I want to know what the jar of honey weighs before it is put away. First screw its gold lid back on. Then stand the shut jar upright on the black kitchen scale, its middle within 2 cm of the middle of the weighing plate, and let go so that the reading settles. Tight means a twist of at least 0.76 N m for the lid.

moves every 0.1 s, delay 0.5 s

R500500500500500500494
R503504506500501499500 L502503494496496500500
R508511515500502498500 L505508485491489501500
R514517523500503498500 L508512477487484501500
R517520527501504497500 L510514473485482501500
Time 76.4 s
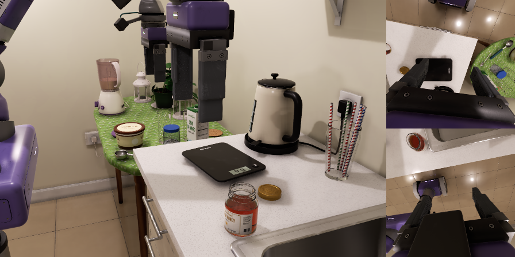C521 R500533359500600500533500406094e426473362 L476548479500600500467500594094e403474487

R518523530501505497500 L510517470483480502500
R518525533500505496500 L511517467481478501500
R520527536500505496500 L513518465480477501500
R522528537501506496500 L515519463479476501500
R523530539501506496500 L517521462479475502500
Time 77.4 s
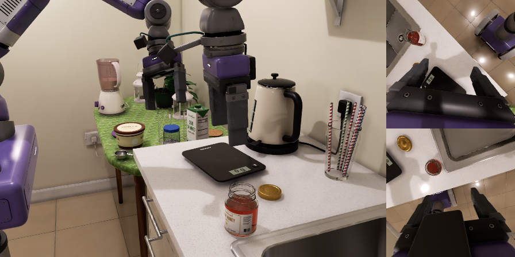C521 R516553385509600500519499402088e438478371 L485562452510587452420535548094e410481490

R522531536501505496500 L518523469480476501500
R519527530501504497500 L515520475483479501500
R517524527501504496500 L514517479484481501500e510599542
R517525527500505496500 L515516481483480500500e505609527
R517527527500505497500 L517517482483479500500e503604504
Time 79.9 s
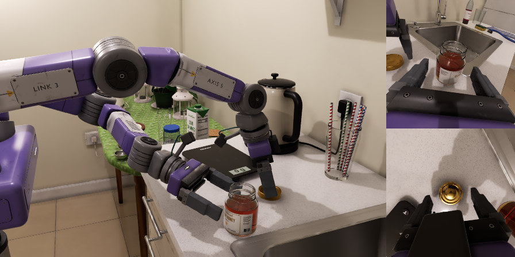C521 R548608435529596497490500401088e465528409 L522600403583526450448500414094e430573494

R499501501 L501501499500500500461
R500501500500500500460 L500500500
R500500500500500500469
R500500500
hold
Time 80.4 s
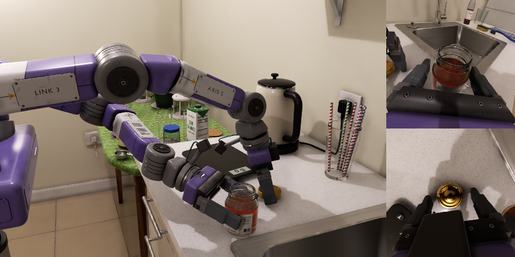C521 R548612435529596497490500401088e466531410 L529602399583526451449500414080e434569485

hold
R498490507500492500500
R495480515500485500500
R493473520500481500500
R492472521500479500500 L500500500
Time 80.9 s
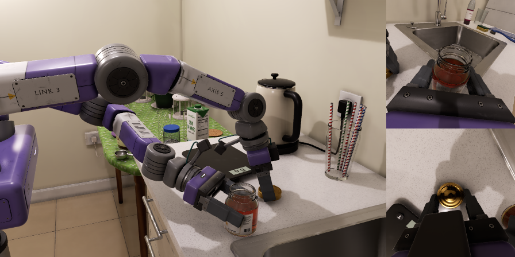C521 R548612435529596497490500401058e466531410 L529602399583526451449500414069e434570484

R491469522500477500500 L499493502500502500500
R490467523500475500500 L497486507500503500500
R487466523500474500500 L496480517500504499500
R484467522500473500500 L493481526500506499500
R482468520500472500500 L491485534500507500500
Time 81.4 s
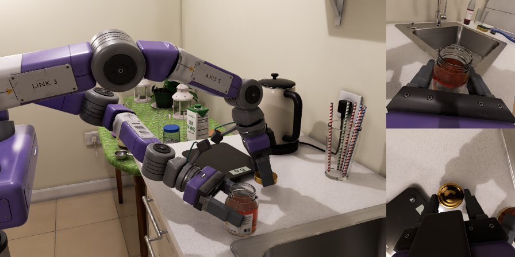C521 R546603441529596504513500401058e465525409 L529602399583526451449500414069e434570484

R481470518500471500500 L489489539500507500500
R479474516500470501500 L488492544500507499500
R477478514500470501500 L487495547500508500500
R476481512500471500500 L486496549500509500500
R475486511500471500500 L486497549500509500500
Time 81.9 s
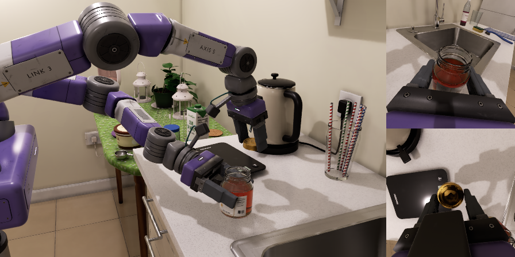C521 R539585454524596517559500419058e462514407 L527595408579526444442500418069e434563494

R475491510500472500500 L486499549500508499500
R475496509500472500500 L487499549499508499500
R477499508500473500500 L488499546499508500500
R478502508500475500500 L489499543500507500500
R480507508500476500500 L490499538500506500500e486501512
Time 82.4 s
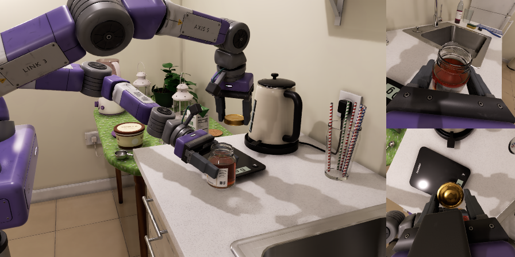C521 R527572462511596527593500463058e460507404 L520592433570527433431500428069e424556515

R483510508500478501500 L490500533500506500500e489503509
R486512509500480501500 L492501527500505499500e493501506
R490513508500483500500 L495501520500503499500
R494508505500490500500 L498499510
L499499503
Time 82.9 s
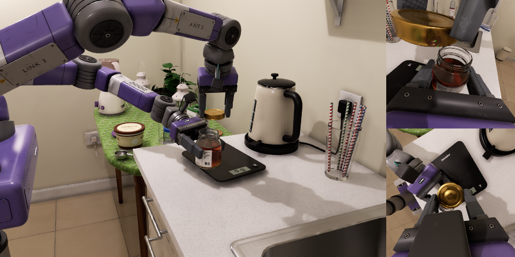C521 R514571467497596529599499513058e460505402 L514592458559526424421500438069e413553528

R499500500
L500499500
hold
R500503500
R500506500
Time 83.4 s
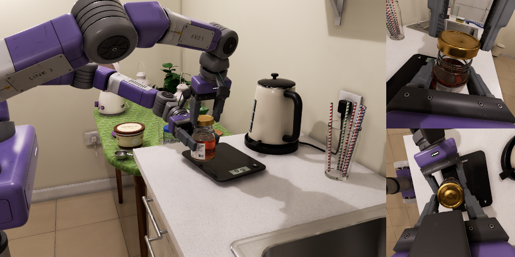C521 R509576471488596527591500541058e461511405 L511593469555526420418500443069e409554531

R500506500
R500505500
R499505500
R499505500
hold
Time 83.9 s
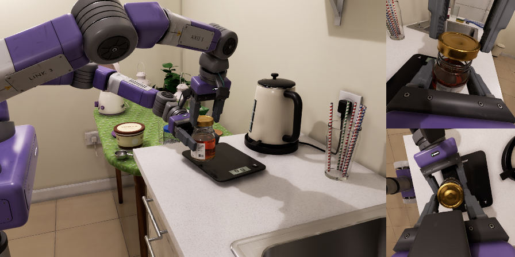C521 R509577471488596527591500541058e461511405 L511593469555526420418500443069e409554531

hold
hold
R499499500 L499497500500501500500
R499497500
hold
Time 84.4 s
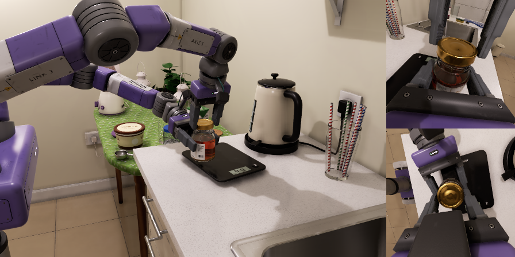C521 R509580471488595527591500541058e462512405 L511593469555526420418500443069e409554531

R500500500
R500502500 L500500500
R500504500
hold
hold
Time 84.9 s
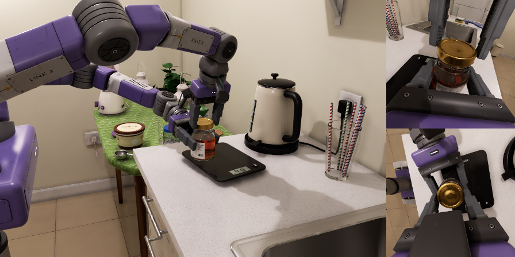C521 R509579471488596527591500541058e462511405 L511593469554526420417500444069e410553531

hold
R499501500
R500503500500500500513
R500502499
hold
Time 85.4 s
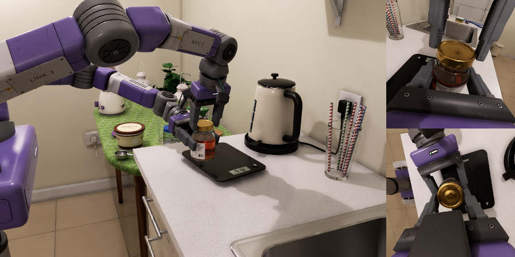C521 R509580471488596527591500541058e462512405 L511593469554526420417500444069e410553531

hold
hold
hold
R500500501499497499500
R499501501493481495500
R498502502487464490500
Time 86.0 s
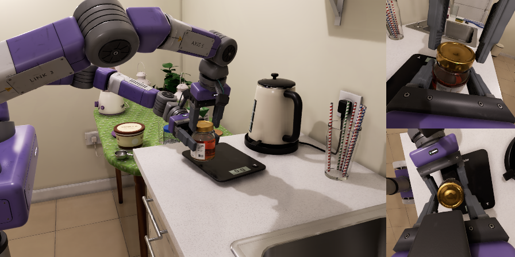C521 R509581471488596527591500541068e462512405 L511593468554526420417500444069e410553531

R498502504486456487500
R499501503488458486469
R500501501493474491500
hold
R500501500500499499500
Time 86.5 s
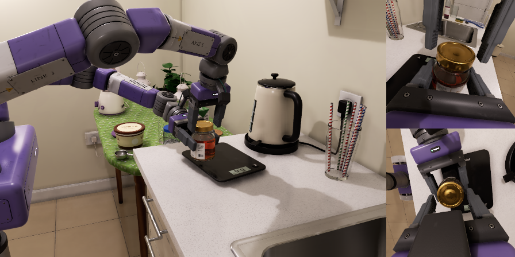C521 R509581471488597521586499552071e461514409 L511593468554526420417500444069e410553531

hold
hold
hold
hold
R500500500501503500500
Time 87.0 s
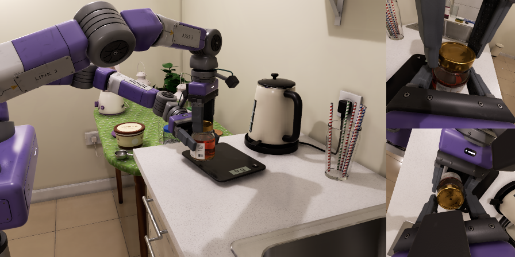C521 R508582472500600500544501590058e458514418 L511593469554526420417500444069e410553531

R500501500501517500500
R500501500500532500500
R500501501500541500500
R500501501500546499500
R500501500500547499500
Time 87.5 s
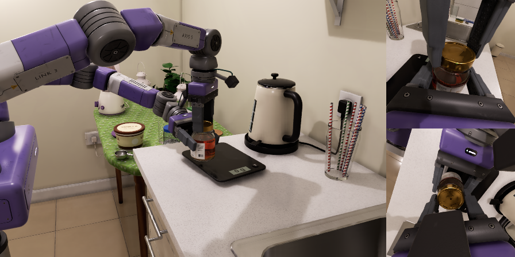C521 R508582472500600500544500590058e458514418 L511593469554526420417500444069e410554531

R500502500500547499500
R500501500500547499500
R500501500500547499500
R500501500500547500500
R501501500500547500500
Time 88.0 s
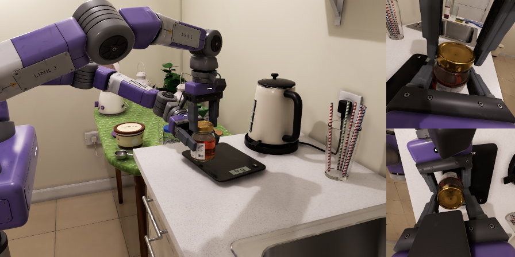C521 R508582472500600500587500549058e457513419 L511593469554526420417500444069e410554531

R501502500500546499500
R500501500500546499500
R500501500499547499500
R500501500499547500500
R500502500500547500500
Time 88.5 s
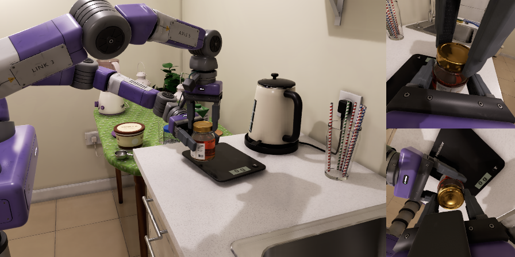C521 R508582472499600500593501463058e455511421 L511593469554526420417500444069e410554531

R500502500500547499500
R500501500499547500500
R500501500499547500500
R500501500500547500500
R500501499500547500500
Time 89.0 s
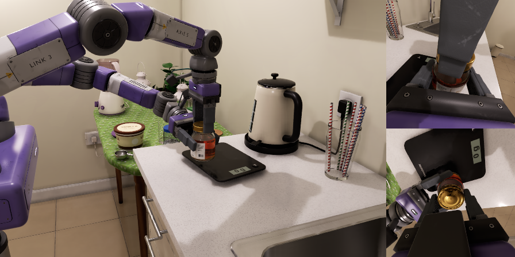C521 R508582472499600500530500405058e453510424 L511593469554526420417499444069e410554531

R500501499499547500500
R500502500499547500500
R500502500500545500500
R500501500500542500500
R500501499500537500500
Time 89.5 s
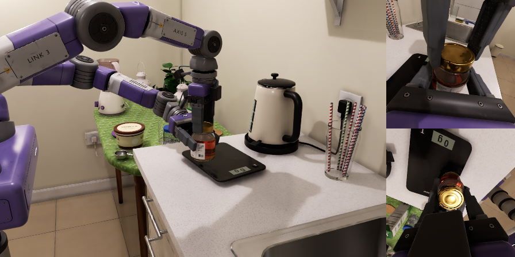C521 R508583473500600500445500417058e451509426 L511593469554526420417499444069e410554531

R499502500500529500500
R500502500500523500500
R500502500500522500500
R500501500500523500500
R500501500500524500500
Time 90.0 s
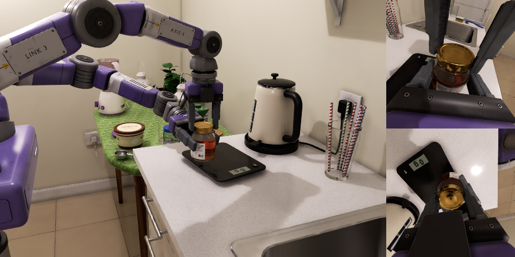C521 R509583473500600500401500487058e449509429 L511593469554526420417499444069e410553531

R501502500500522500500
R501502500500517500500
R500500500500496500500 L500499500500500500500
hold
hold
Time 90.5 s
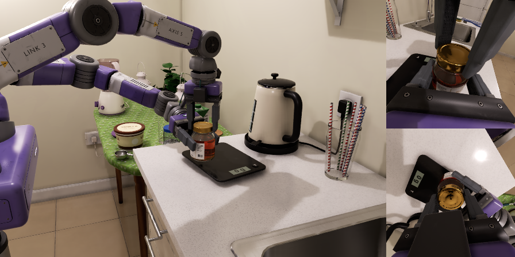C521 R508583473500600500405500531058e448508431 L511593468552526418416499446069e411553530

hold
hold
R499500500500496500519
hold
hold
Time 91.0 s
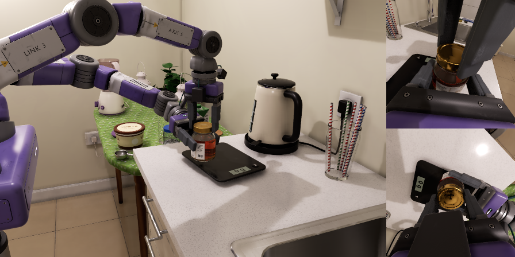C521 R509583472500600500410500543058e448509431 L511593468553527419416500445069e410553531

hold
R500499500
hold
R500496500
R500487500
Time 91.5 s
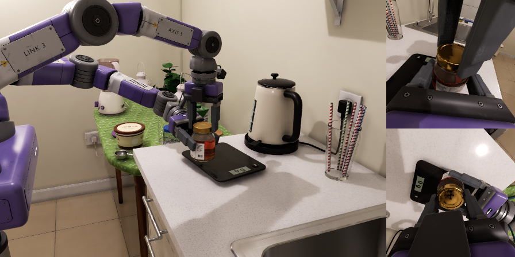C521 R509583472500600500410500543058e448509431 L511593469553526420417500445069e410553531

R499477499
R498469496
R496467491 L504499503
R494468483 L515499511
R491472475 L523501518
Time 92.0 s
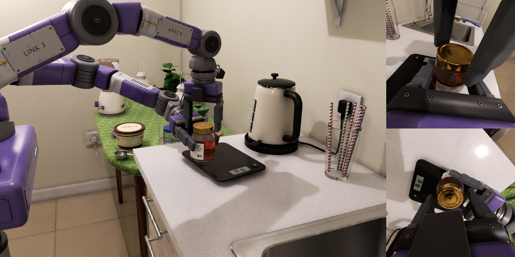C521 R508582473500600500408500540077e447509431 L510593468551527418415499447069e411553530

R489479470 L525503519
R490487474 L521506515
R494494486 L513508509
L506509504500499500525
L502505502
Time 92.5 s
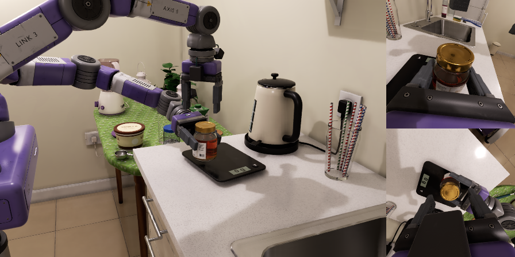C521 R507567469500600500408501540077e444499427 L513593470551527418415499447069e413553528

L500501501
hold
hold
hold
L500501500
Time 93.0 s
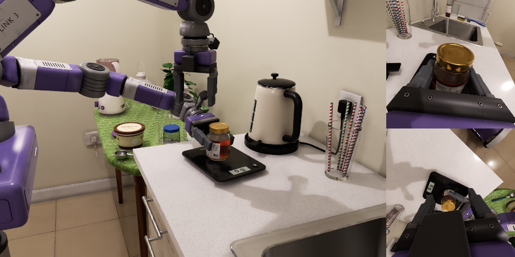C521 R503560459500600500408500540077e439488420 L523597477551527418415499447069e422558518

hold
hold
hold
L492495512
L483488524
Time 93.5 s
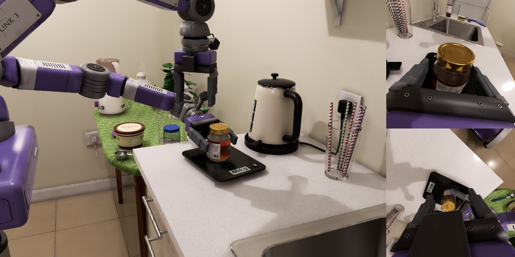C521 R503560459500600500408500540077e440488420 L523597477551527418415499447094e422558517

L478480531
L478474530
L481472526
L486474520e483487515
L492485511e491495508
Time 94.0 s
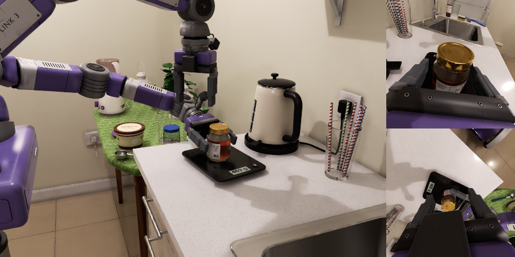C521 R503560459500600500408500540077e440488420 L522597479551527418415499447094e421557519

L498496504e498497501
Le501499499
hold
hold
L500498500
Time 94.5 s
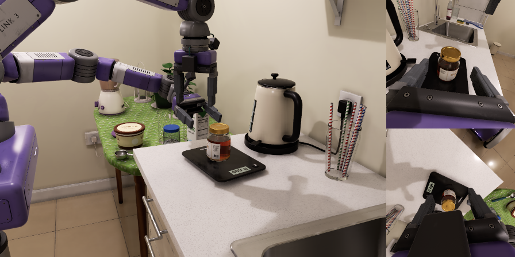C521 R503560459500600500408500540077e440488420 L511584494551527418415500447094e410548532

hold
hold
hold
hold
hold
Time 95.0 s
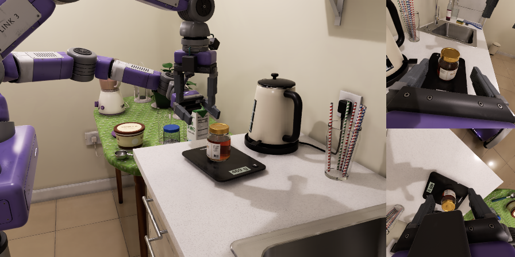C521 R503560459500600500408500540077e440488420 L511583495551527418415499447094e409548532

hold
hold
hold
hold
hold
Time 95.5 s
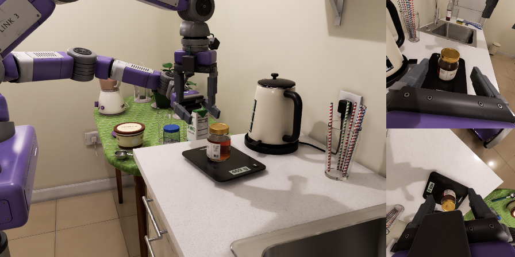C521 R503560459500600500408500540077e440488420 L511582495551527418415499447094e409547532

hold
hold
hold
hold
hold
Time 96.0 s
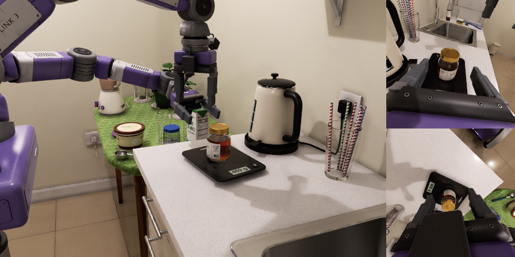C521 R503560459500600500408500540077e439488420 L511582495551527418415499447094e409547532

done
